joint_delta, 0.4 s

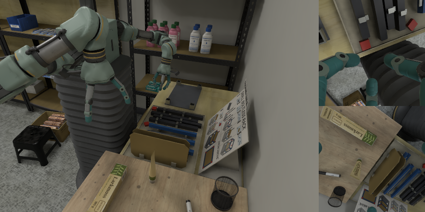R joints 137 82 -104 118 -134 155 64, 307 -439 418, 0 0 -100, 0 100 0, 142, tips 0 -82 147, 71 41 147, -71 41 147. L joints 63 53 -74 128 -122 94 -34, 351 161 164, -11 -32 -94, 25 -92 29, 40, tips 0 28 147, 24 -14 146, -24 -14 146. Torso joints 499. Base. Camera 616 -913 781, -20 80 -57, 97 26 3

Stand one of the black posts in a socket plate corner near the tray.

Rt500500500 L605406344487439505523501t500500499i500500500m500500500 B500500500
